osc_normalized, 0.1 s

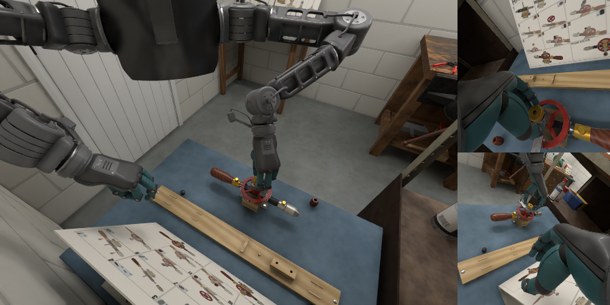R 486 -125 192, 0 0 -100, 18 98 0, 42, tips 15 18 124, 24 76 125, 6 76 125, -10 40 66. L 463 198 120, 0 -1 -100, -100 5 0, 32, tips 15 -23 124, 24 -70 125, 6 -71 125, -10 -40 66. Base. Camera 785 28 614, -66 16 -73, 23 97 1

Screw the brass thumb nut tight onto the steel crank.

[0.000, 0.000, 0.000, 0.000, 0.000, 0.000, 0.12, 0.000, 0.000, 0.000, 0.000, 0.000, 0.000, 0.000, 0.000, 0.000, 0.000, 0.000, 0.000, 0.000, 0.000, 0.000, 0.001, 0.003, 0.332, 0.33, 0.000, 0.000, 0.000, 0.000, 0.000, 0.000, 0.000, 0.000, 0.000, 0.000, 0.000, 0.000, 0.000, 0.000, 0.000]
